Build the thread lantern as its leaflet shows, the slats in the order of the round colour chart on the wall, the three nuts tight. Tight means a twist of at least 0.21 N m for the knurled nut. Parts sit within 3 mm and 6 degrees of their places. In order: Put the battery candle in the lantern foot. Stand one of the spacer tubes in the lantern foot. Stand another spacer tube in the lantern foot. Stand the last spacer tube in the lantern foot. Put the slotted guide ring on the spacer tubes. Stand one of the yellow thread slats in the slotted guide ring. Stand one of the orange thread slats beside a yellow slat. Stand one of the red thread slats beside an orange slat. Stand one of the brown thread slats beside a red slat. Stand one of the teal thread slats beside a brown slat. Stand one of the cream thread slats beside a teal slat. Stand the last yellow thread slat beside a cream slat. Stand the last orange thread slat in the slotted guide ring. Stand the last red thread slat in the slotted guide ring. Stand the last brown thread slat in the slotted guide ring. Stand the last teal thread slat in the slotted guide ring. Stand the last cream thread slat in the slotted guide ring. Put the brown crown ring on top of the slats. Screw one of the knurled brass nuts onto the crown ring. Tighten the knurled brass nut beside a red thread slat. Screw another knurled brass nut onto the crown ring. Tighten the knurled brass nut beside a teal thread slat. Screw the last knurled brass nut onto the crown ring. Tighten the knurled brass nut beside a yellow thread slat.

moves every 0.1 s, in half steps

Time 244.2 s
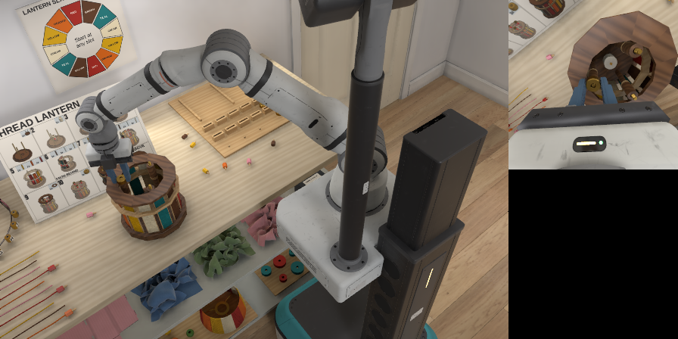C546 R385729469499600500600501500028e470635464

R499500498500622500490
R499500498498622501500
R497500499499620503500
R498500501500614500500
R500500500500576500500
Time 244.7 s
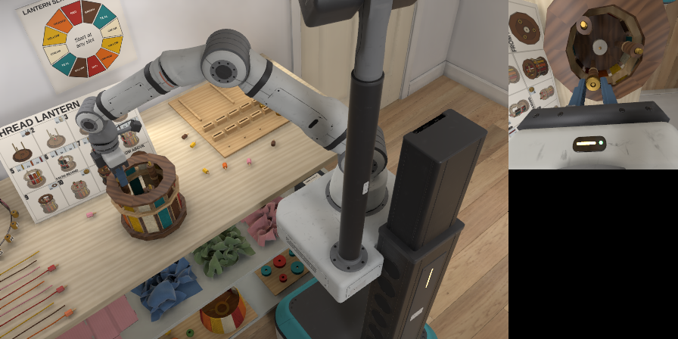C546 R384729469499600499553500415027e470635464

R500500500500534500500
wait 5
R503500501
hold
hold
R503502501500502500515
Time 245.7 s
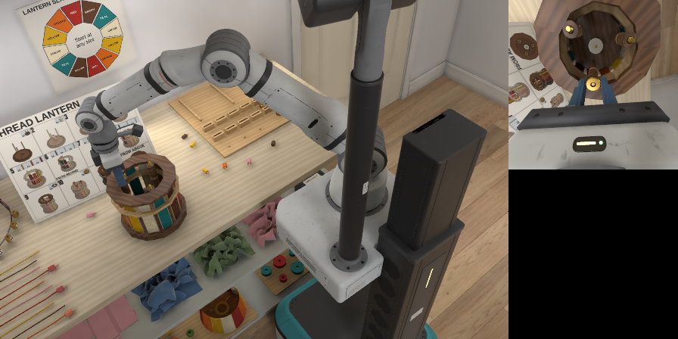C546 R384729469499600499540499408027e470635464

hold
hold
hold
R500496500
R502482504
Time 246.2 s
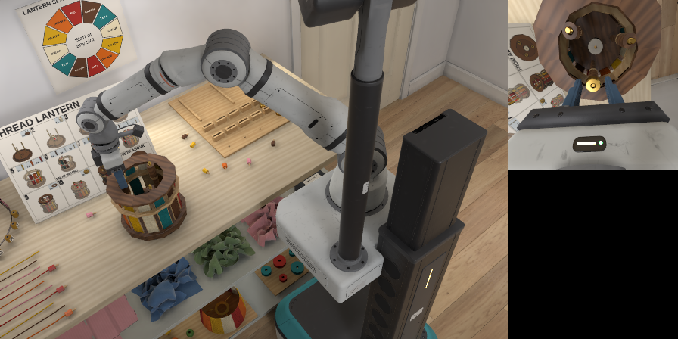C546 R385730469499600499539499408042e470635464

R510468511500498500500
R535458534500496500500
R561456556500492500500
R579466574500486500500
R584478580500482500500
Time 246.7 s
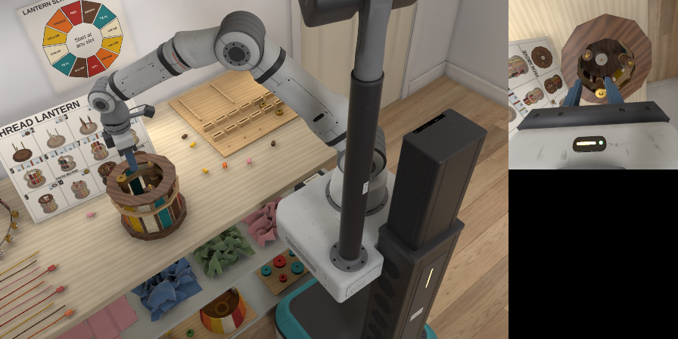C546 R395721479499600499544500410042e480626468

R586490584501476497500
R588494583501474497500
R588498583502472499500
R588498583500472500500
R589498585500472500500
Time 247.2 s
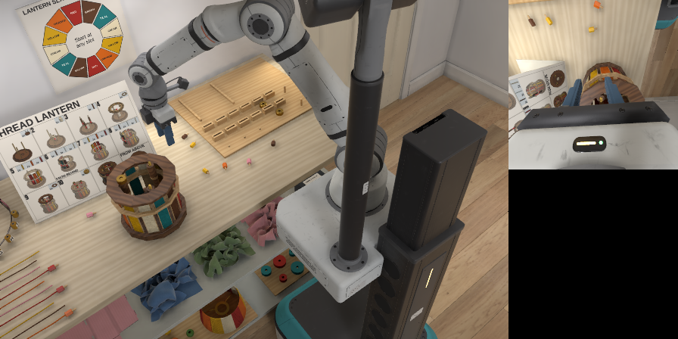C546 R416720500499600499563500422042e495617475

R588500583500472500500
R588500583502470499500
R588500583501470497500
R586500584501472497500
R586500584500472500500
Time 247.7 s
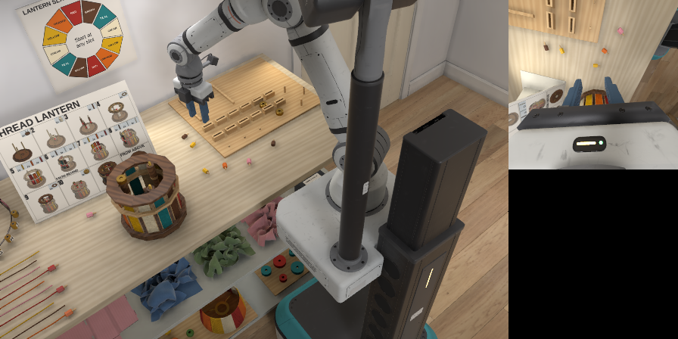C546 R438720521499600499580500440042e506612481

R588502583500470500500
R588504583502470499500
R586508584502470499500
R585510582502470499500
R587516581502468499500
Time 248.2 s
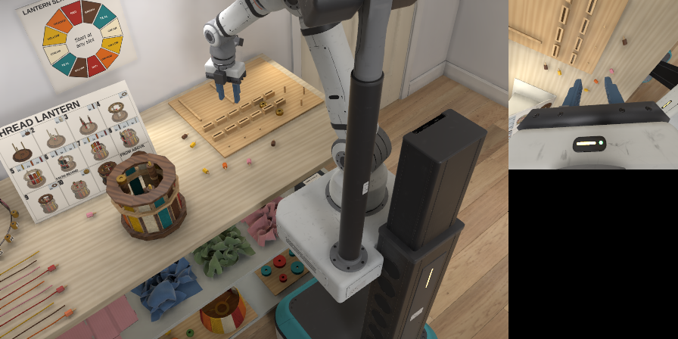C546 R460721542499600499593501463042e515611488

R585520582502466499500
R585526582502466499500
R583532581500464500500
R581544578499464498500
R576554573501464497500
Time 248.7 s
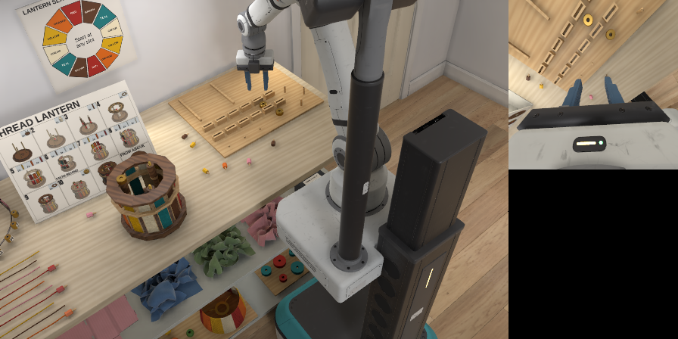C546 R481728562499600499600501492042e520614499

R568568566502466499500
R562580558502470499500
R546594546502480499500
R532600531502488499500
R516582514
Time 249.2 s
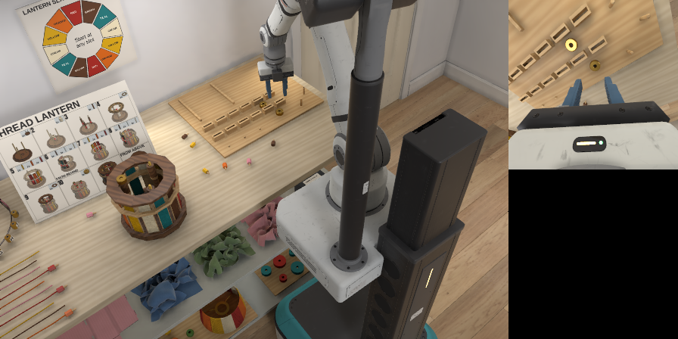C546 R495749576499600500599501514042e520624516

R506556503
R500526500
hold
R500500500501498502500
hold
